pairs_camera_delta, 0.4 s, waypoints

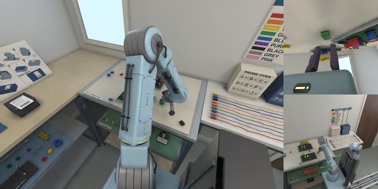R 129 34 800, -28 22 93, -89 31 -34, 27. Base. Head -63 43. Camera 626, 0 -73 -68

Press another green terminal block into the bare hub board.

position x=-1 y=+8 z=+3 rotation rx=-0.1 ry=+0.0 rz=+0.0 | base forward=+0 left=+0 turn_left=+0.0
